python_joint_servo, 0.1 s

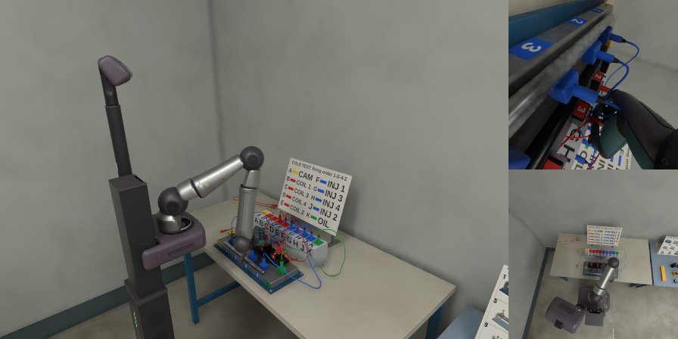R joints 25 66 -12 124 -59 -84 -81, 465 -88 103, 90 -19 -40, 18 98 -5, 0, tips 13 37 104, 19 58 108, 7 46 63, -10 43 56, -22 42 51. Torso joints 806. Base. Camera -355 -1091 903, 57 76 -32, 79 -61 -4
arm.servo_j([0.440, 1.153, -0.209, 2.171, -1.023, -1.472, -1.405])
arm.gripper.move(0.000)
arm.move_thumb(0.013, 0.037, 0.104)
arm.move_index(0.019, 0.058, 0.108)
arm.move_middle(0.007, 0.046, 0.063)
arm.move_ring(-0.010, 0.043, 0.056)
arm.move_little(-0.022, 0.042, 0.051)
torso.move(0.806)
base.move(0.000, 0.000, 0.000)

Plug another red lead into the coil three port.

arm.servo_j([0.418, 1.129, -0.220, 2.196, -0.995, -1.442, -1.439])
arm.move_thumb(0.020, 0.054, 0.095)
arm.move_index(0.022, 0.039, 0.095)
arm.move_ring(-0.010, 0.044, 0.056)
